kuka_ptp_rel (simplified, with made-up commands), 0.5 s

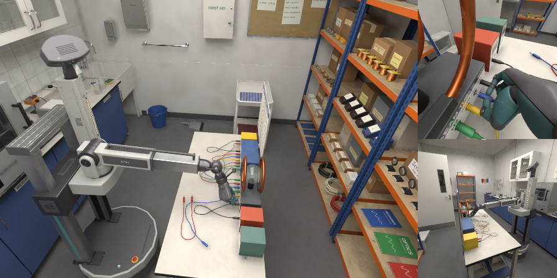R joints 2 86 231 -30 -62 110, 872 -102 33, 51 17 -84, -1 -98 -21, 0, tips 17 37 105, 21 56 103, 7 33 70, -8 29 64, -17 31 57. Torso joints 611. Base. Camera 772 -1040 1152, -5 81 -59, 100 6 1

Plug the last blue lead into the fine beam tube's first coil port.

PTP_REL {A1 0.00, A2 -0.03, A3 -1.2, A4 -0.11, A5 0.24, A6 -0.14}
SET_thumb({thumb_x -1.2, thumb_y -15.9, thumb_z 7.6})
SET_index({index_x -3.2, index_y 17.8, index_z 8.0})
SET_middle({middle_x 0.0, middle_y 1.9, middle_z 11.2})
SET_ring({ring_x -0.1, ring_y 0.5, ring_z 11.1})
SET_little({little_x -1.6, little_y 0.7, little_z 12.0})
